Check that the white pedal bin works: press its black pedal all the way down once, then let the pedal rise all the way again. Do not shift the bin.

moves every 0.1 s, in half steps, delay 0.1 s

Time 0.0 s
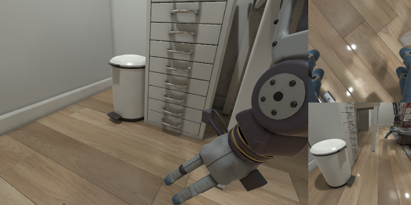C526 R529576305482592536590501544126t518426647i518574647m482574647r482426647e547427302

hold
B502500499
B506500498
B512500496
B519500493
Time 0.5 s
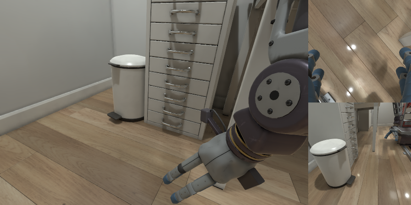C526 R528576305482592536590501544126t518426647i518574647m482574647r482426647e546427303

B526500490
B532500489
B537501487
B543502485
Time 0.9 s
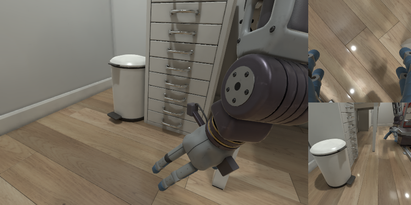C526 R521576312483592536591501541126t518426647i518574647m482574647r482426647e540427308

B548502482
B553502481
B557503480
B561505478
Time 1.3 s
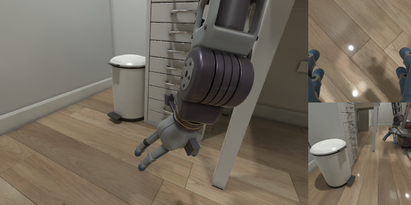C526 R509576324485592537593501536126t518426647i518574647m482574647r482426647e529427319

B564506477
B567507476
B570509475
B572511474
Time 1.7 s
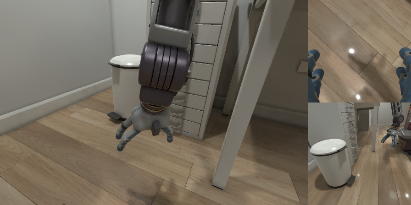C526 R493576339488592538596501529126t518426647i518574647m482574647r482426647e513427332

B573512474
B573513474
B573515473
B572517473
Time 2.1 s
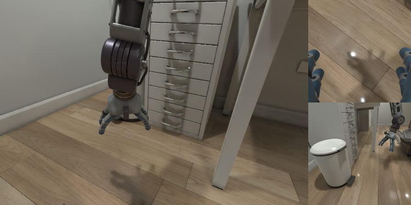C526 R476576355491592539598501522126t518426647i518574647m482574647r482426647e495427347

B570518474
B568518475
B566519476
B563520477
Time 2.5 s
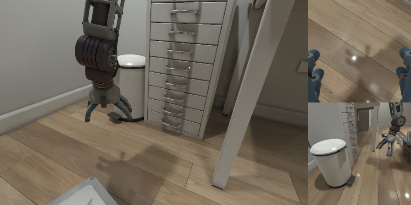C526 R459576370494592539599501514126t518426647i518574647m482574647r482426647e477427361

B560520478
B556519479
B551519480
B546518482
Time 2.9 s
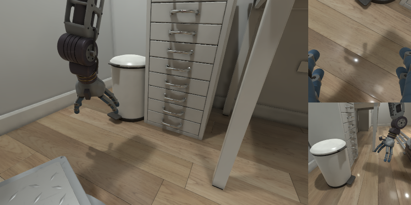C526 R444576382496592540600501508126t518426647i518574647m482574647r482426647e461427372

B541516484
B536515486
B530514488
B525511490
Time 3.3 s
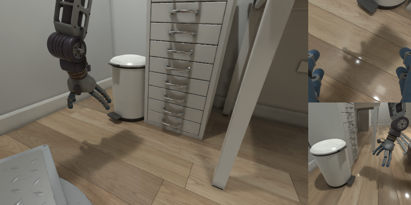C526 R434576390498592540600501503126t518426647i518574647m482574647r482426647e451427380

B519508492
B513506495
B508504497
hold
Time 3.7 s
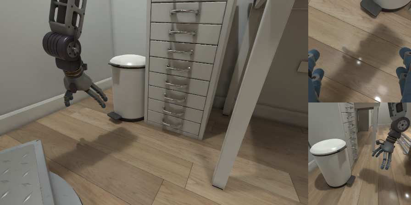C526 R430576394499592540600501501126t518426647i518574647m482574647r482426647e445427384

hold
hold
hold
R502494508501484493500
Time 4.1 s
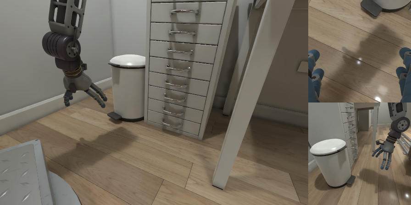C526 R429576394499592540600501501126t518426647i518574647m482574647r482426647e445427384

R503488519502468483500
R505484527503452476500
R506480533503442471500
R506478536502438470500
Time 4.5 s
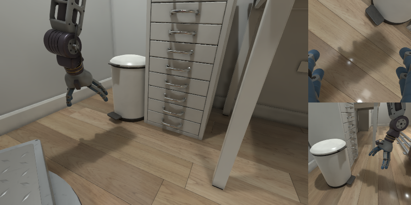C526 R430574398500591541595487527126t518426647i518574647m482574647r482426647e443425386

R503478535501438468500
R505478534501440468500
R503478535501440468500
R503478535500440466500
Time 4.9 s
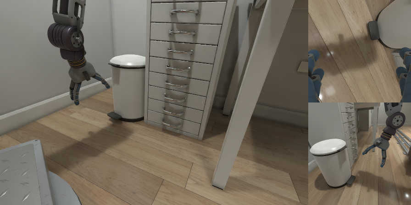C526 R431569405503590543568467565126t518426647i518574647m482574647r482426647e440420391

R503476535497438465500
R502476533495438466500
R503474535495440466500
R504474537495440466500
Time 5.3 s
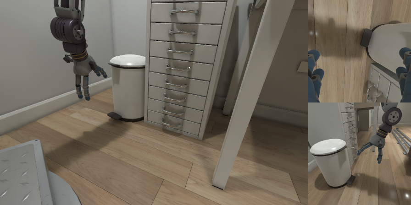C526 R432564413506590543523457587126t518426647i518574647m482574647r482426647e436414396

R504474537494440464500
R505472538492440464500
R506470540492440464500
R509468541490442465500
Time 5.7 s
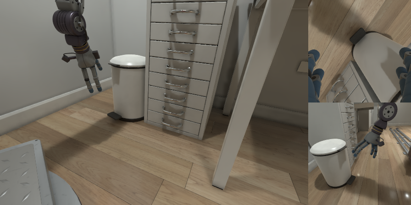C526 R433558421510590542472462588126t518426647i518574647m482574647r482426647e432408401

R507466542488442465500
R509464545488444465500
R509462545487448468500
R509468538488458474500
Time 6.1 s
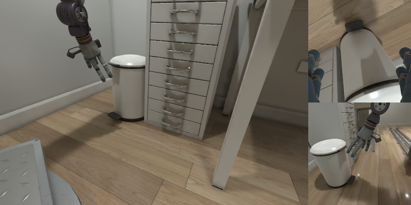C526 R435551430516590540430481569126t518426647i518574647m482574647r482426647e426400405

R508472532491468480500
R504486516494482489500
R501494506
hold
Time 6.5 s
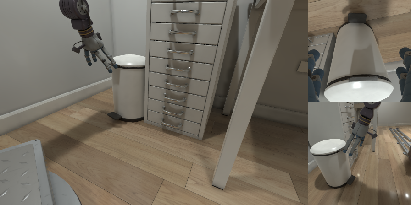C526 R436546435518590539416494554126t518426647i518574647m482574647r482426647e423395407

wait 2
R500506500
R500516500e499516503
R500528500e499528503
R500538500e499538503
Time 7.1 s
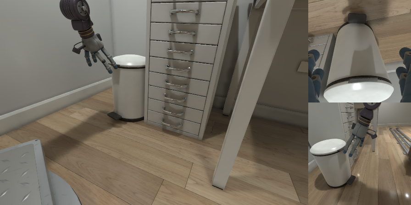C526 R436547435518590539417494555126t518426647i518574647m482574647r482426647e423396407

R500544500e499544503
R499552498e499552503
R500548500e501548502
R503546501e501546502
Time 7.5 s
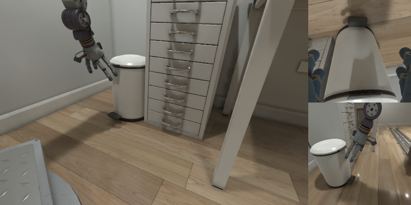C526 R436557435518590539416494555126t518426647i518574647m482574647r482426647e423406408

R502548499e501546502
R500546500e499546503
R500544500e499544503
R500544500e500544500
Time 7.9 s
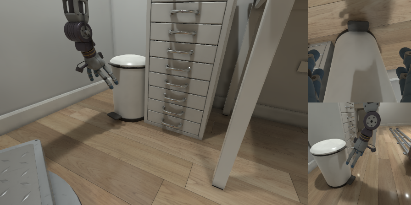C526 R436567435518590539417494555126t518426647i518574647m482574647r482426647e423416408

R502540499e500540500
R502542499e500544500
R502544499e500546500
R499546498e498546501
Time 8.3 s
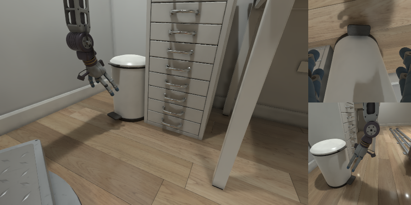C526 R436577435518590539417494555126t518426647i518574647m482574647r482426647e423425408

R500546500e498544501
R500548500e499548498
R500542500e499542498
R500534500e499534498
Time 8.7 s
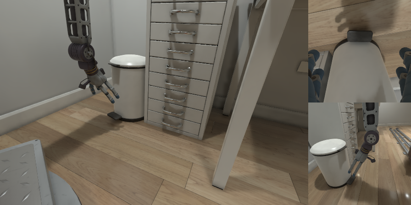C526 R437585435518590539417494555126t518426647i518574647m482574647r482426647e423435407

R500522500e500522500
R500522500e500524500
R500522500e500524500
R500518500e500520500
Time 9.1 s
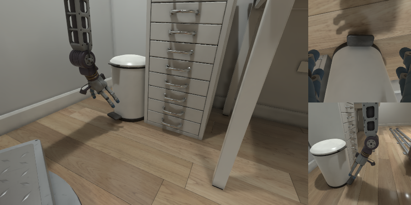C526 R436593435518590539417494555126t518426647i518574647m482574647r482426647e423441407

R500514500e500514500
R500512500e500512500
R498508501e499508498
R498506501e496504500
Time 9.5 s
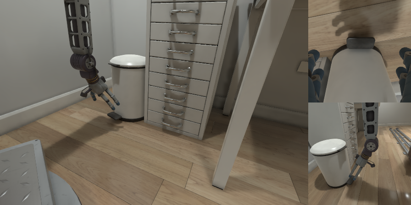C526 R437596435518590539417494555126t518426647i518574647m482574647r482426647e423445407

hold
hold
hold
hold
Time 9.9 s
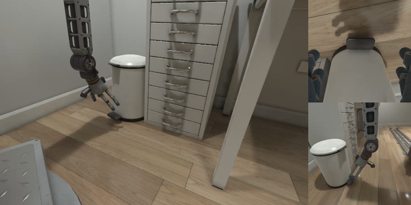C526 R436596435518590539417494555126t518426647i518574647m482574647r482426647e423445407

hold
Rt500509504i500495502m500495502r500505502
Rt500540510i500477508m500477508r500523508
Rt500572506i500454510m500454510r500546510
Rt500594487i500441506m500441506r500559506
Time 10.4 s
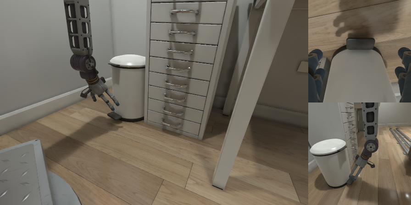C526 R436596435518590539417494555116t518437651i518569649m482569649r482431649e423445407

Rt500580474i500457503m500457503r500543503
Rt500548476
Ri500486499m500493500r500507500
Rt498511492i500482497m500495498r500505498
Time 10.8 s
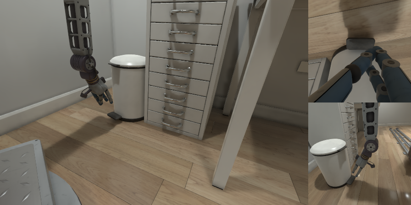C526 R436596435518590539417494555000t518522644i518531658m482516657r482484657e423445407

Rt493504495i500472488m500493489r500507489
Rt487488501i500474471m500493472r500507472
Rt486482501i500483456m500500461r500500461
Rt489480502i500485457m500502463r500498463
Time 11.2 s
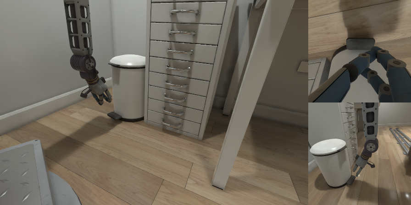C526 R436596435518590539417494555000t513519645i518525653m482506647r482494647e423445407

Rt496490500i500498472m500504475r500496475
Rt496493500i500505493m500500488r500500488
Ri500503497m500502497r500497497
Rm500502499r500498499
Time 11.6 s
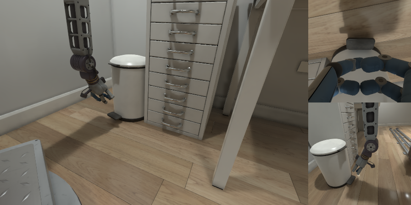C526 R436596435518590539417494555000t502501646i518511611m482509610r482491610e423445407

R504512512t500497501
R510530527t500501500i500499499r500499499
R516548537i500499499
R517556541t500502500
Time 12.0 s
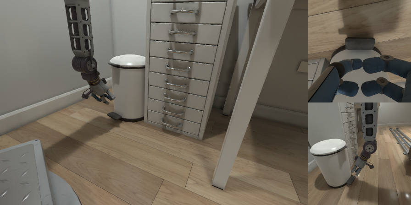C526 R437600438518590539417494555000t500498646i518512609m482511609r482489609e423448407

R516564537t500500501i500499499
R513568532t500500501
R507562521
R504550512t500501500
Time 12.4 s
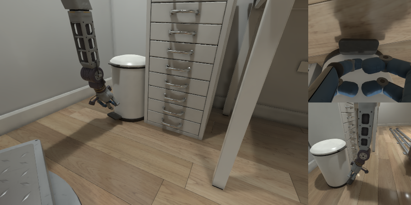C526 R441613446518591538417494555000t500499647i518511608m482511609r482489608e421463405

R503540505
R501536502
R500530500
R499526498
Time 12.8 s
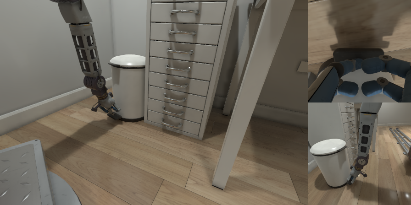C526 R441622448518590538417494555000t500500647i518511608m482511609r482489608e420474402

R498532496
R496538497t501496502
R496540497t501495503
R495538498t501494503
